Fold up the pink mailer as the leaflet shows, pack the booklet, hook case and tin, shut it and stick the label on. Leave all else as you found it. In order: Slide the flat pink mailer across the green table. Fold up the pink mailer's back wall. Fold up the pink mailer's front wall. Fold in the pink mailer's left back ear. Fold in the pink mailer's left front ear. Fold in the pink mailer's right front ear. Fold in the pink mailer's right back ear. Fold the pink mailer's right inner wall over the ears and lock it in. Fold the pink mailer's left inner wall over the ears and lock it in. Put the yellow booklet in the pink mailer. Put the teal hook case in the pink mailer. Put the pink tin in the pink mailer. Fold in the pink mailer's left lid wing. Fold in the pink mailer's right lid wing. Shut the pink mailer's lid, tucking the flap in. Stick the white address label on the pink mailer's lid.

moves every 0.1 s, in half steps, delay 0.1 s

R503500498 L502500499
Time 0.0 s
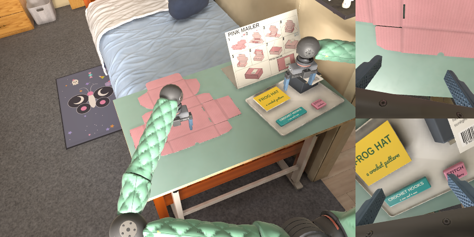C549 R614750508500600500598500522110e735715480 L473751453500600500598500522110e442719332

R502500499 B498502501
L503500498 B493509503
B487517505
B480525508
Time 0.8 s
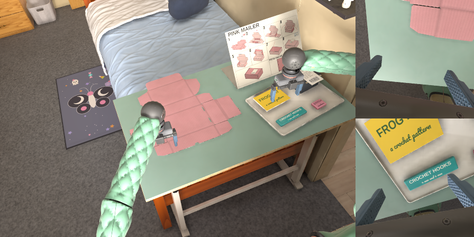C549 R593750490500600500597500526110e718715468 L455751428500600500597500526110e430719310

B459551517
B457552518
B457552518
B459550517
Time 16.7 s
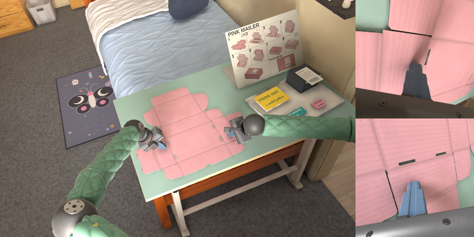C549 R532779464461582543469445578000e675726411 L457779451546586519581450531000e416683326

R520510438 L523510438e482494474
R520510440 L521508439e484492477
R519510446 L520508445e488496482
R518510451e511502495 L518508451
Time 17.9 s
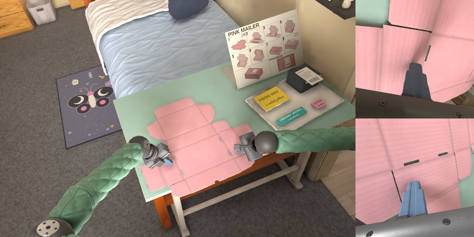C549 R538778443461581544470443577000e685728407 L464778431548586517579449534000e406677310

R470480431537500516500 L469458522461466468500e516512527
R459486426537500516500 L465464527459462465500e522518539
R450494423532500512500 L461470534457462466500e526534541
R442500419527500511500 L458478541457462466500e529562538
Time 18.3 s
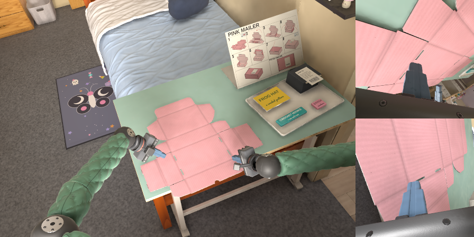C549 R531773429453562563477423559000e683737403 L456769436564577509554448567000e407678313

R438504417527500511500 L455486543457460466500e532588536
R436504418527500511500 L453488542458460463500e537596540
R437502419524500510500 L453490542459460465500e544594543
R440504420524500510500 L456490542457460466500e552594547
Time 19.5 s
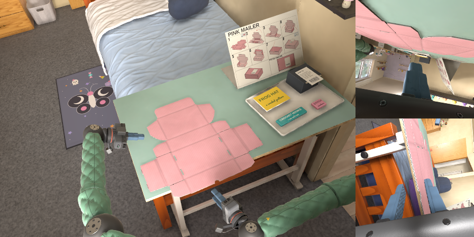C549 R508779392446519582492402518034e655766390 L434762456590539518480501598000e425714329

hold
hold
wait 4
R503502501 L504500495
hold
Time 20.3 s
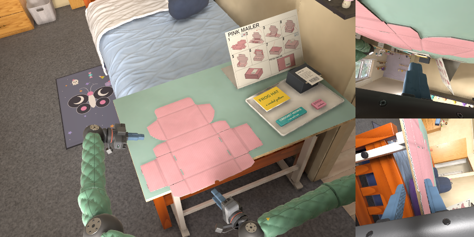C549 R508779392446519582492402518034e656766390 L434762456590539518480500598000e425714329

R504502499 L504498495
hold
L503500498
hold
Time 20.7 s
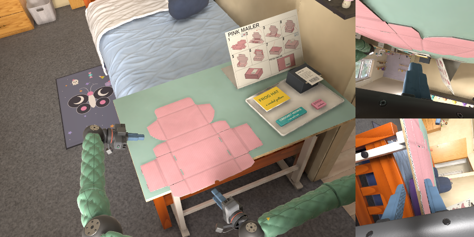C549 R508779392446519582492402518034e656765390 L434762456590539518480500598000e424714328

R500502510502498503496
R494504533505498504500 L504500495
R491506550508496504500e502480518 L504502495
R490508556509496506500e502478520 L502504496501498502500
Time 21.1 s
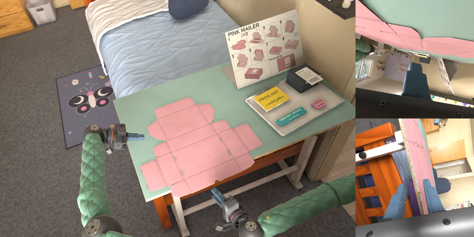C549 R507780396445517582493401516030e657765390 L434762456590539518480500598000e424714328

R488508550e499482516
R488506542504498502500e494486512 L504502495
R490502528503500501470 L505502494
R497500514500500500500 L504502495500498500500
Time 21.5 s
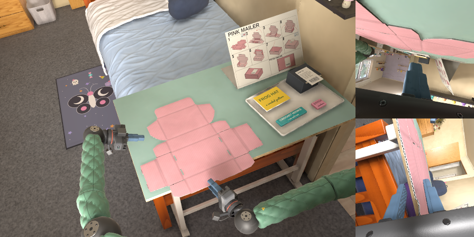C549 R504781407443511581496401511030e656761393 L434763455590539519480500598000e424714327

R501496502 L504500495
hold
L502502496
L502502496500498500500
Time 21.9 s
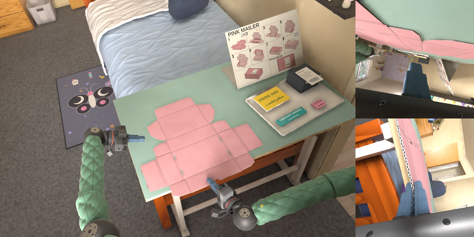C549 R504780408443511581496401510003e656760394 L435763455590539520479500598000e423715325

R503496498497500502500
R504478499496500505500
R504458502494500509500 L504500499
R504448502496500512500e501486512
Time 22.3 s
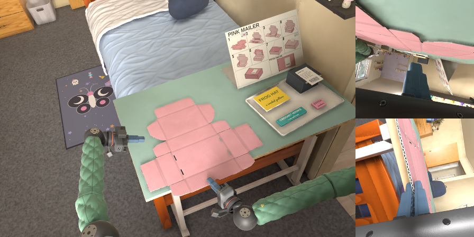C549 R504778408443511581497401511003e657760394 L434764454590539520478500598000e422715324

R504448502496500512500e501486512
R504450502496500512500e501488509
R504450502498500511500e501490509 L512502499
R503452501498500511500e500490510 L529512504
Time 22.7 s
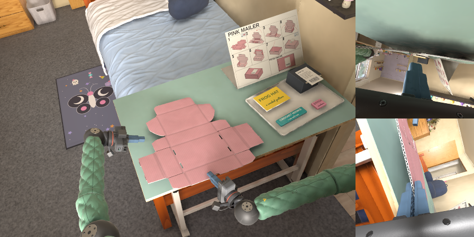C549 R504767409442509581506401515002e658758396 L435764454590539520478500598000e422715325

R503462501500500510500 L546520507
R503480501 L554524509
L557526509
L558526511e525516522
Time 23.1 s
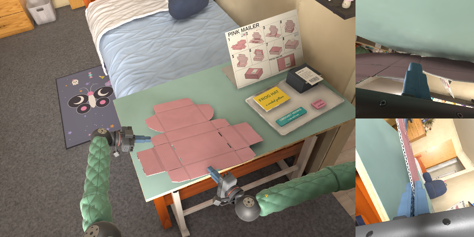C549 R504759410442507581512402516002e658757397 L443768456590539520478500598000e424718325

L556524510e526514523
L557526509e527516525
R502510499502500499500 L556526510
R502528496504500495500 L549522508
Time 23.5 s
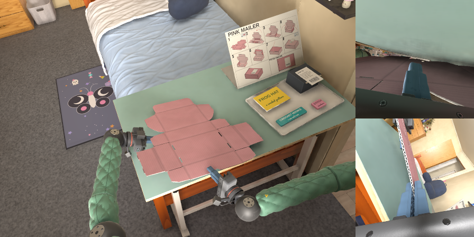C549 R504759410442506581512402516002e658757397 L454773459590539520478500598000e426721326

R502542496503500491500 L535516505
R499546496503498491500 L518506502
R498548497503498491500e494500502
R498550497502498489500
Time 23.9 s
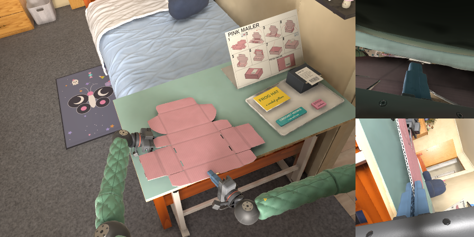C549 R505767409443508582506401514002e657759395 L461777460590539520478500598000e428724327

R499550496504498488500 L504500499
R499546496504498488500
R501536494500498490528
R502520496
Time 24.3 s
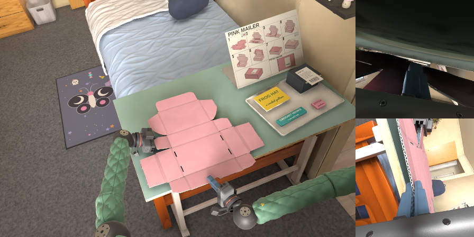C549 R504777409444509582499401511002e656761394 L462777461590539520478500598000e428724327

hold
hold
R502500499
hold
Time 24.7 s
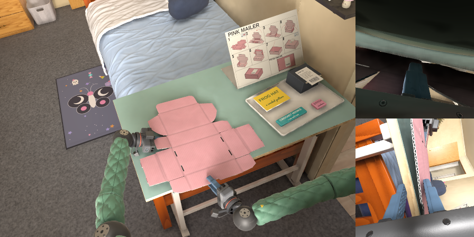C549 R504779408443511582497401511030e656761394 L462777461590539520478500598000e428724327

R505496487496500498500
R517488461489500495500e505494504
R519472453479500490470e502486511
R507448468465500485500e488472525
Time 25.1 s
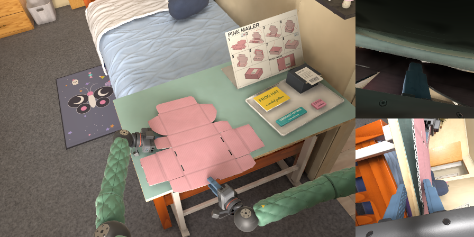C549 R505778405443516581495401515030e657761394 L462777461590539520478500598000e428724327

R488436494459500482500e470462538
R470448523461498483500e458456541
R454468549467498487500e450458537
R444490567476500490500e447466529
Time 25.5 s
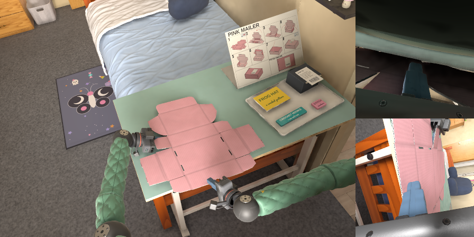C549 R503767403446543573483410540000e652754400 L462777461590539520478500598000e429724327

R440506578481500494500e447470525
R441512580484500494500
R442512581484500494500
R447516571487500495500
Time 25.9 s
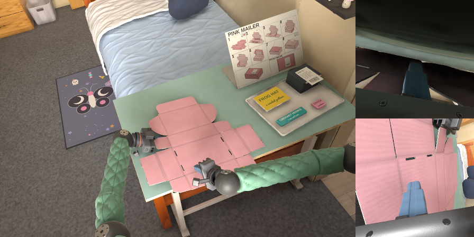C549 R490767419450557565478419554000e641748405 L462777461590539520478500598000e428724327

R460522554489500495500
R477530533
R491536516
R501540504500500500500
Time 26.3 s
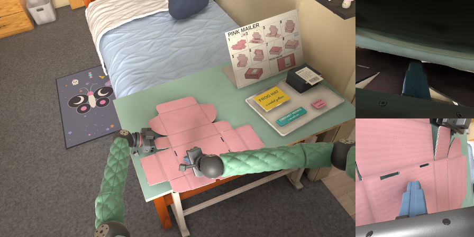C549 R480772431452564560475424560000e632745407 L462777461590539520478500598000e428724327

R501540502
R502542499e498508494
R502540499 L503494498501502497500
R503534498 L502484496503504493500
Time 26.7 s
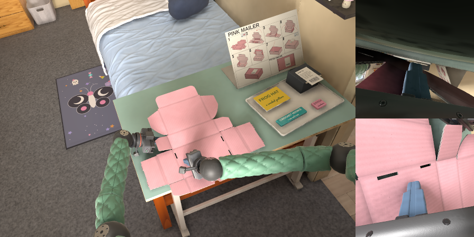C549 R480778432452563560475424560000e632748405 L462777460590539520478500598000e428724327

L504478495502510489500e531514527
R503526498 L506472491501520487500e546512546
L510472486500528490500
L512472482501532494500
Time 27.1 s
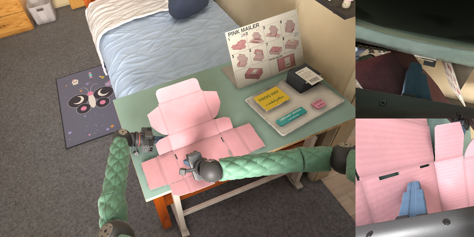C549 R480779432451562561476423559000e632748405 L462774459593534513486500599000e432726330

L514474478501532497500
L515474475498532501500
L516478470499528506500
L518482466501524512500
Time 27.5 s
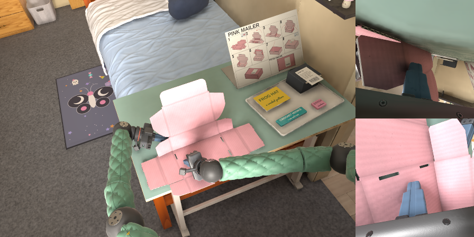C549 R480779432451562561476423559000e632748405 L464770455594533492509499600000e438722339

L518488466502518513500
L518492466503516515500
L518498466503514515500e487482495
L516502467503508515500
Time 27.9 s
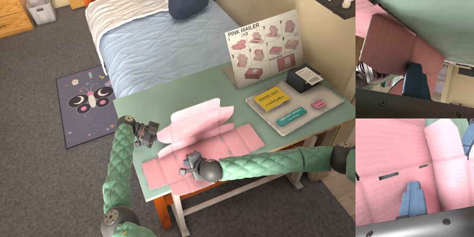C549 R480779432451562561476423559000e632748405 L467767449588542480523499597000e434719337

L516504470502502513500
L514508471501502512500
L513510474502502511500
L513510477501500509500
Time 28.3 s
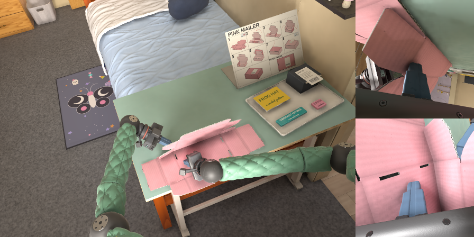C549 R480779432451562561476423559000e632748405 L469767444584550478526499597000e428716331

L509508484500500507500
hold
hold
L507502495498502501500
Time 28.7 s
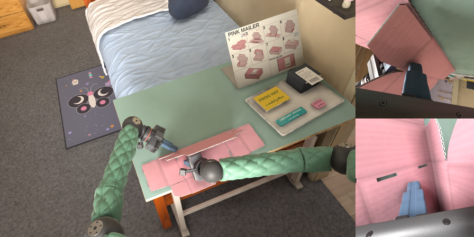C549 R480779432451563561475423559000e632748405 L471769441580556479526499597000e425716328

R502522503 L511502495498504501500
R503508501 L511502495
R508494497 L509502496501502502500
R531484481501500502500 L505504494
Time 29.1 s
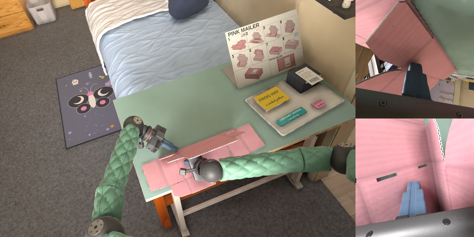C549 R480779432452563561475423559000e632748405 L472769440579556477528500596000e425716328

R560482461508502504500 L506504491
R581484444515500507500 L508506490499498503500
R588488442518498509500 L508510487
R595494440522494514500e602516479 L507516485
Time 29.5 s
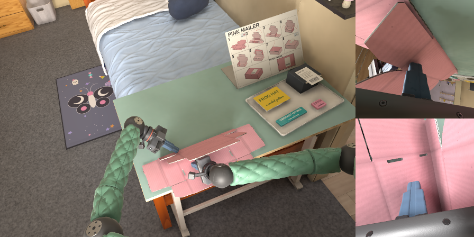C549 R491776425450559564477420556000e643750404 L473769440579557477528500596000e424716327

R593500441526492516500e609516471 L507520485
R595504440529490517500e612518462 L507526485
R593504441529490517530e611516457 L508530483
R589508446530490516500e606516454 L508534483
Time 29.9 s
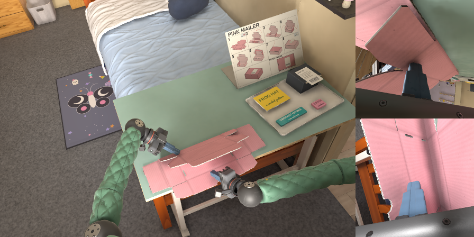C549 R511775412441541570484410539000e666754398 L473770438579557478527499596000e423717325

R580514454531492517500e596516449 L508540483
R556526471530494516500e566520455 L509542484
R529530490525498512500e532522466 L509542484
R512524496516500506500 L506542484498502504500
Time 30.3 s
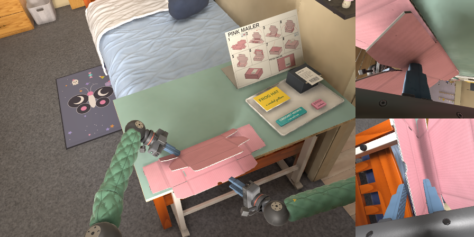C549 R526776403434521572492403521030e686757387 L474771437580557479527498596000e423718324

hold
hold
L507540485
hold
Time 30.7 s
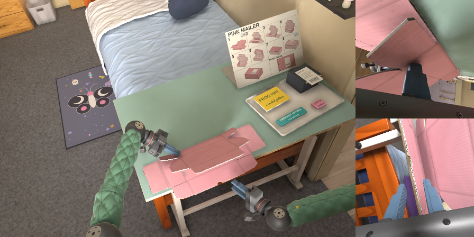C549 R529780403433511574496401511030e688759384 L474771437580556478527499596000e424718324

hold
hold
hold
hold
